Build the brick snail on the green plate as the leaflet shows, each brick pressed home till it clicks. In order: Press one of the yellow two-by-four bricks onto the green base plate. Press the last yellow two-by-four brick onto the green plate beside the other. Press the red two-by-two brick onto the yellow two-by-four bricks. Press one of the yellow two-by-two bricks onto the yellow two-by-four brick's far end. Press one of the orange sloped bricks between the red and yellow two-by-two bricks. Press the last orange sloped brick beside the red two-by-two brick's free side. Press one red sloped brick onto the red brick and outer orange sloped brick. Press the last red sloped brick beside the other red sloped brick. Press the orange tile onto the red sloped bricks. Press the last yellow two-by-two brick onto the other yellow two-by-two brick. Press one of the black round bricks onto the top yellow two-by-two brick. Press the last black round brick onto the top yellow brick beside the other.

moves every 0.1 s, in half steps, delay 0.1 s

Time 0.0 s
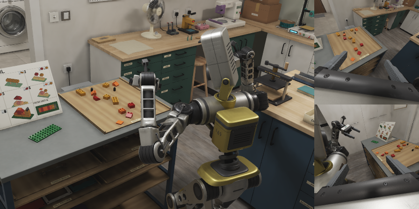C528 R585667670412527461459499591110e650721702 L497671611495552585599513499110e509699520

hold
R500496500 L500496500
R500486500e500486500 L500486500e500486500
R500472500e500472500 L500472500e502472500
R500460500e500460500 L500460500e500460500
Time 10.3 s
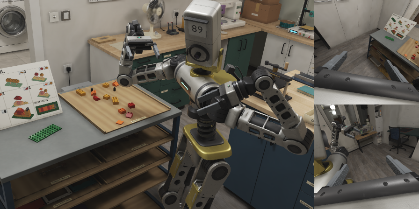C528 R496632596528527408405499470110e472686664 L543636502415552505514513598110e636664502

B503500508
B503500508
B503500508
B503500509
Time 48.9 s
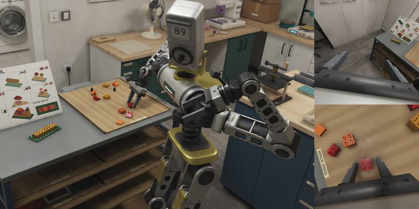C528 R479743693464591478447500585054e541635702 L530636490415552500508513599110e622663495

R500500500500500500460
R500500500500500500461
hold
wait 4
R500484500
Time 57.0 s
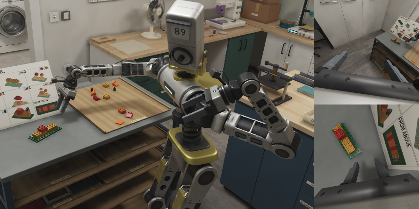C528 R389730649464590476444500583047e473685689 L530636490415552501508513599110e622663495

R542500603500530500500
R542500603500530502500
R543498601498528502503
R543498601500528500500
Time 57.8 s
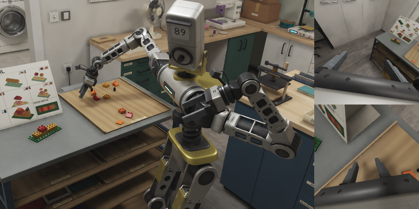C528 R407730693456589493484500599050e491642703 L530636490415552500508513599110e622664495

R544500606500530500500
R544500604500530500500
R544498604502528500503
R544498606502528500500
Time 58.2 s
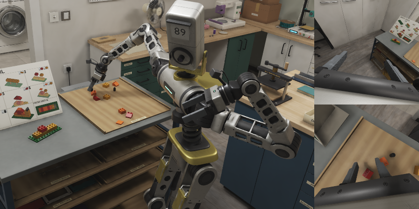C528 R417729716454589503507500600050e497636703 L530636490415552501508513599110e622664495

R544500604500530500500
R544500604500530500500
R544500604502530500500
R543504601502528500500
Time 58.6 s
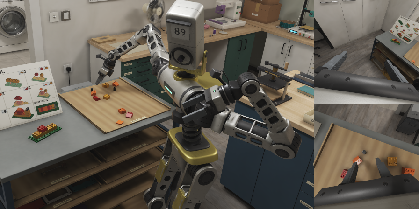C528 R427729739455589513528500596053e502637705 L530636490415552501508513599110e622664495

R539508593500526500500
R529516566500520500500
R517522537502514500500
R507516515
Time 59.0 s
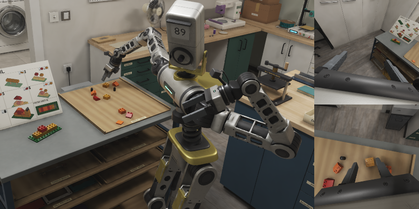C528 R434732756458588520544500590053e503642706 L530636490415552501508513599110e622664495

hold
R500500500500500500500
hold
R500502498
R500510498
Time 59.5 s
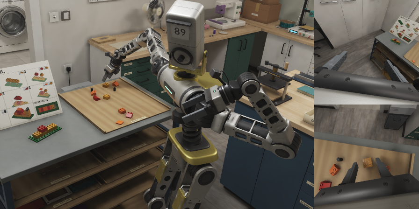C528 R434733757458588522546500589053e502643706 L530636490415552500508513599110e622664495

R498522500
R496538500
R496546500
R500538498
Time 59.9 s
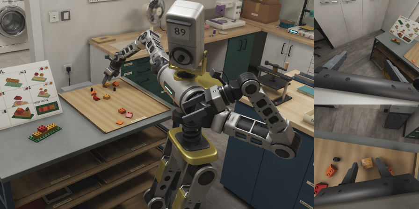C528 R434739756458588522546500589053e501646707 L530636490415552501508513599110e622664495

R500524500
hold
R500504500
hold
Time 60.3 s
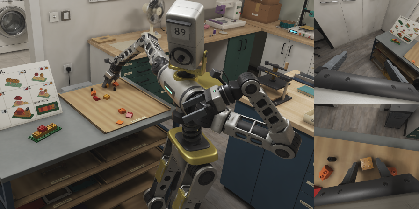C528 R434743756458588522546500589053e499650707 L530636490415552500508513599110e622664495

R500500500500500500460
R500500500500500500460
R500500500500500500460
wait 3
R500484500
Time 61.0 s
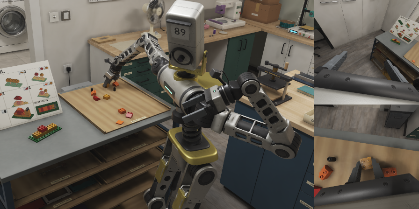C528 R434743756458588522546500589031e499650707 L530636490415552500508513599110e622664495

R498466496500498500500
R490452475500490500500
R478448448500478500500
R468462421500470500500
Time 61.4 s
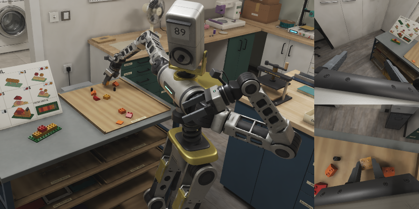C528 R433737754458588521543500590031e501645707 L530636490415552500508513599110e622664495

R461480403500468500500
R458494397498468500500
R456498394498468500500
R456498394500466500500e488500497
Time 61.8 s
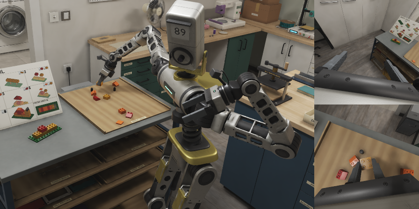C528 R425732735454588511522500598031e502639705 L530636490415552500508513599110e622663495

R458498395500466500500
R458498395498468502500
R460498395498468500500
R460498395500468500500
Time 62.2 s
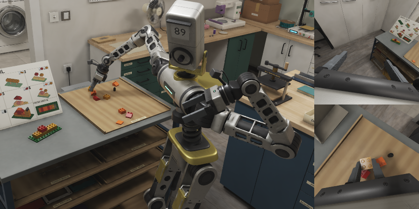C528 R416731712453588499497500600031e498639704 L530636490415552500508513599110e622663495

R458498397500468500500
R458498395500468500500
R460498395498468500500
R460498395498466500500
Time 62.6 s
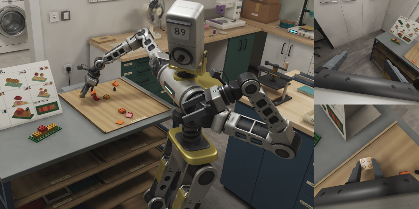C528 R407731690455589488473499596031e493645704 L530636490415552500508513599110e622664495

R460498397500466500500
R460498397500468502500
R460498397500468502500
R460496395500468500500
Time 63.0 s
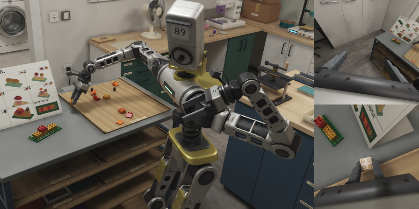C528 R398731667459588477450500587031e487664702 L530636490415552500508513599110e622664495

R460496395500468500500e440578443
R460498395500468500500
R462500395500468502500
R463504399500468500500
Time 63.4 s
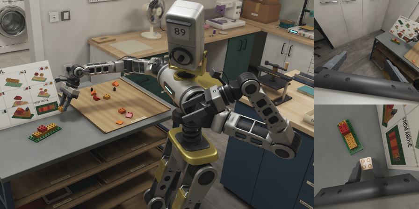C528 R389730645466588468431500572031e474682691 L530636490415552500508513599110e622664494

R467510409500470500500
R477520436500480500500
R488526467500490502500
R497518490
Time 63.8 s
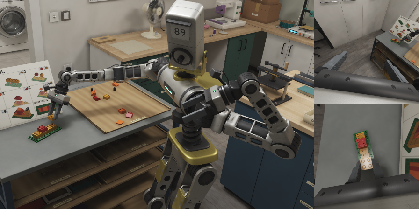C528 R382732626474589462417500556031e463688676 L530636489415552500508513599110e622664494

R498506498500498500500
R500500500
hold
hold
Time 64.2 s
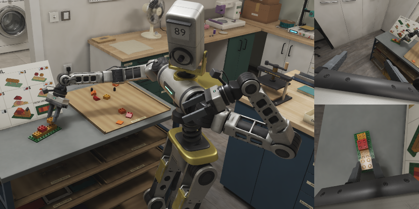C528 R382734624474589461416499554031e462689674 L530636490415552500508513599110e622664494

hold
R502506500
R504514500498502500500
R504516500
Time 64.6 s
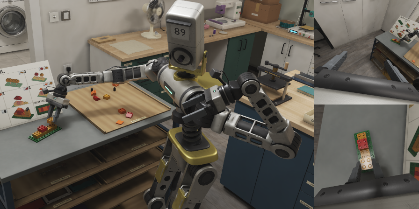C528 R382735624474588461416500554031e462689674 L530636490415552500508513599110e622664494

R502514502
hold
hold
hold
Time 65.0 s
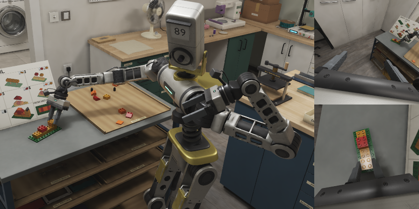C528 R383738625474588461416500555031e463690674 L530636490415552500508513599110e622664494

R498502498
hold
R500502498502498500500
hold
R500500500
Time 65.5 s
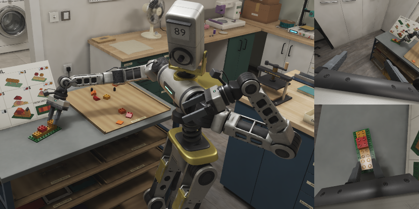C528 R382738624474588461416500555031e463690674 L530636490415552500508513599110e622664494

hold
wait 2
R500496500498502500500
R502494500
R502498502
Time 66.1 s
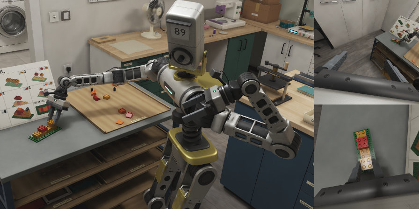C528 R382737624474588461416500555031e463690674 L530636490415552500508513599110e622664494

R500502500
R500504500
R500502500
hold
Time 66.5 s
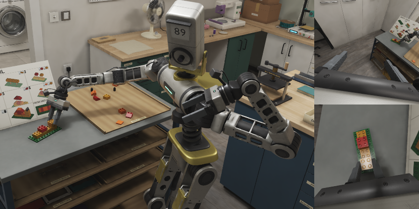C528 R383738624474588461416500555031e463690674 L530636490415552500508513599110e622664494

hold
R500504500
R500510500502500498500
R502518502
R504526502502500496500
R504532502
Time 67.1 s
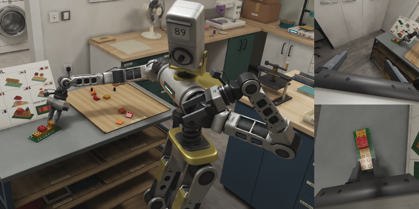C528 R383738624474588461416500555031e463690674 L530636490415552501508513599110e622664494

R506532502504498494500
R506532504
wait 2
R504518502502500496500
R500504500502500498513
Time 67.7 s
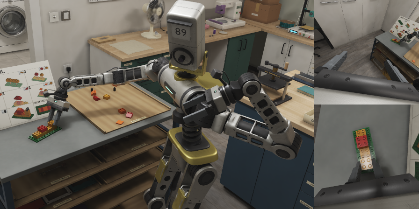C528 R383739624475588461416500555031e463691673 L531636489414552501508513599110e622664495

R500502500
R500502500500500500500
R500498498
R500496500
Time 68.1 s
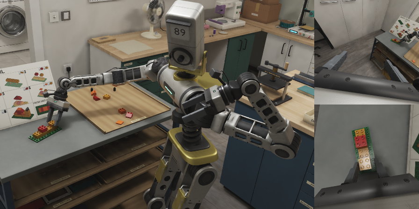C528 R382739624475589461416500555044e463691674 L530636490415552500508513599110e622664494

R502484502
R505470508500502500500
R515460535500512500500
R527460564500522500500
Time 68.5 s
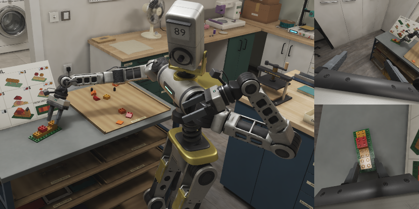C528 R383736625474588461417500555044e463689675 L530636490415552501508513599110e622664494

R538474585500530500500
R543490595500532500503
R545498600500532498500
R545498600500530498500
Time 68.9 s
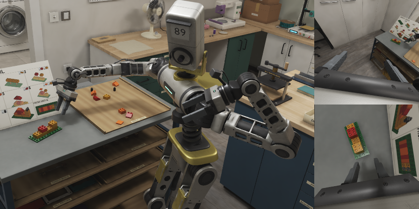C528 R391730642467588467429500571047e474682691 L530636490415552501508513599110e622664494

R545498598500530500500
R545498600500532500500
R547498600500532500500
R547498600500530500500
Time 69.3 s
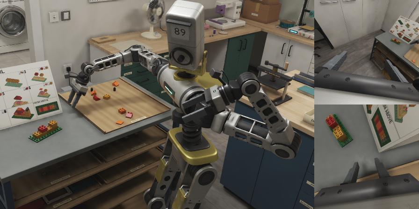C528 R400730663460588476448500585047e487663703 L530636490415552501508513599110e622664494

R545498600500530500500
R545498602500532500503
R547498602500532500500
R547498602502532498500
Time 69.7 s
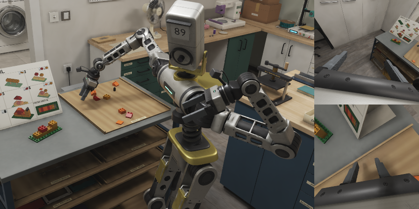C528 R410730685456588485469500595050e494641703 L530636490415552500508513599110e622664494

R547500602502530498500
R547500600500530500500
R547498600500532500500
R547498600500532500500
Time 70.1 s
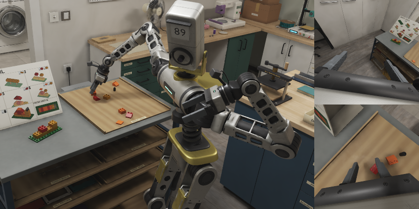C528 R421729707454589496492500600050e501634703 L530636490415552500508513599110e622664494

R549500600500530500500
R549500600502530498503
R549498602502532498500
R549498600500532500500
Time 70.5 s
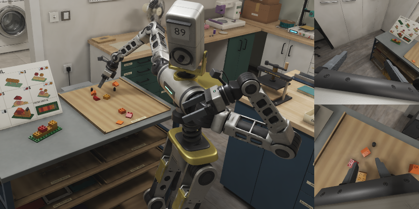C528 R431729728454589507516500599053e507633704 L530636490415552501508513599110e622664494

R549500600500532500500
R549500600500532500500
R547504596500530500500
R544508587502528498500
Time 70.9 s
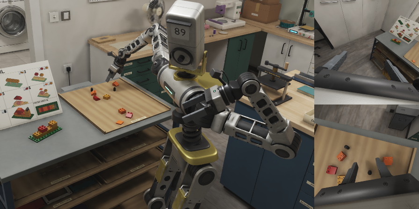C528 R442729750457589518539500592053e511636706 L530636490415552501508513599110e622664494

R531516563502522498500
R517520535500514500500
R505514514
R502506504502502500500
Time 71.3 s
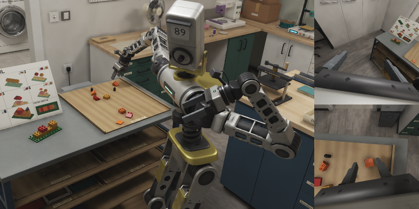C528 R449732764461589524553500585053e511641707 L530636490415552501508513599110e622664494

hold
hold
R500510500
R498522500
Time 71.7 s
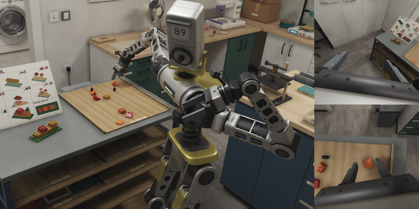C528 R449732764461588526554500584053e510642707 L530636490415552501508513599110e622664494

R498538500
R500546500
R500540498
R500526500
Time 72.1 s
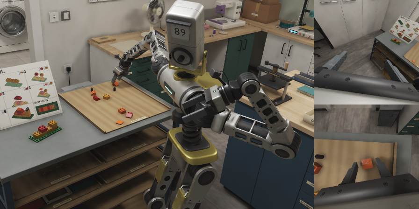C528 R449740764461588525554500584053e508647708 L530636490415552501508513599110e622664494

R500510500
hold
hold
R500500500500500500460
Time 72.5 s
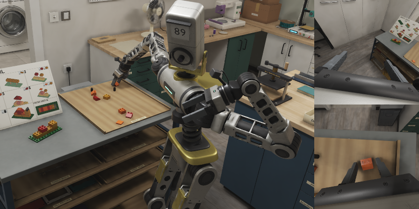C528 R449743764461588526554500584053e507649708 L530636490415552500508513599110e622664494

R500500500500500500460
R500500500500500500460
R500500500500500500490
R500500500500500500490
R500500500500500500490
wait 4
R500486500
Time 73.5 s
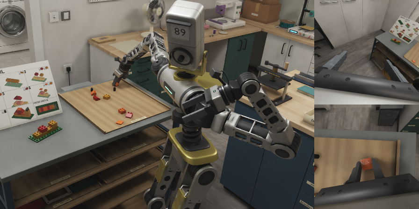C528 R449743764461588526554500584031e507649708 L530636490415552500508513599110e622664494

R498468496500498500500
R490452477500490500500
R477448454500482502500
R463460429500474502500
